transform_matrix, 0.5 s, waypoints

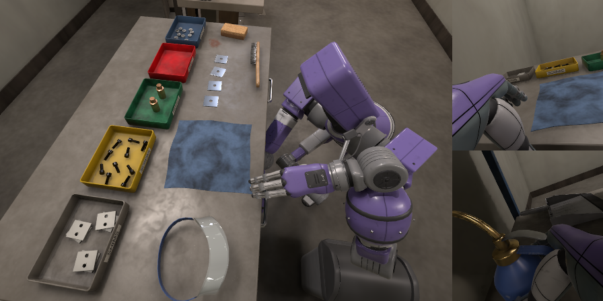R 779 36 78, 68 43 -59, 54 -84 0, 69, tips 15 7 124, 21 91 125, 4 91 125, -13 86 122. L 567 23 617, 20 -44 -87, -89 30 -35, 96, tips 15 12 123, 21 -106 124, 4 -106 125, -13 -107 122. Camera 792 118 1106, -32 -41 -85, -80 60 1
right matrix: 0.496 0.535 0.684 0.779 0.313 -0.845 0.434 0.036 0.810 -0.001 -0.586 0.078; gripper: 0.069; thumb: 0.015 0.007 0.124; index: 0.021 0.091 0.125; middle: 0.004 0.091 0.125; ring: -0.013 0.086 0.122
left matrix: -0.420 -0.886 0.198 0.567 -0.845 0.301 -0.443 0.023 0.332 -0.353 -0.875 0.617; gripper: 0.096; thumb: 0.015 0.012 0.123; index: 0.021 -0.106 0.124; middle: 0.004 -0.106 0.125; ring: -0.013 -0.107 0.122

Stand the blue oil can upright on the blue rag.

right matrix: 0.507 0.483 0.714 0.761 0.278 -0.876 0.395 0.048 0.816 -0.002 -0.579 0.080; gripper: 0.054; thumb: 0.018 0.044 0.117; index: 0.021 0.069 0.124; middle: 0.004 0.078 0.124; ring: -0.012 0.081 0.122
left matrix: -0.420 -0.886 0.199 0.567 -0.845 0.301 -0.442 0.023 0.332 -0.353 -0.875 0.617
